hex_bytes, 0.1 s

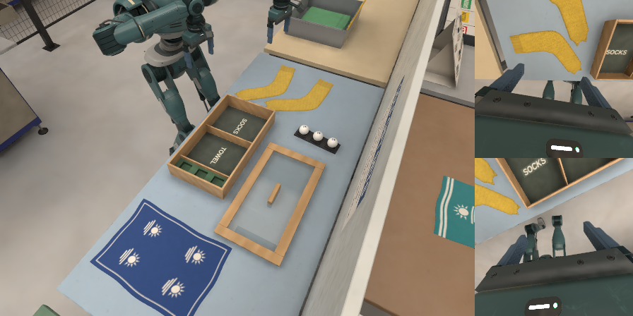R -157 685 1020, 0 100 0, -65 0 -76, 110. L 169 708 1222, 0 100 0, -65 0 -76, 110. Base. Camera 1009, -1 80 61, 100 2 0

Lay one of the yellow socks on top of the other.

80080080080080080000080080080080080080000087F89189D
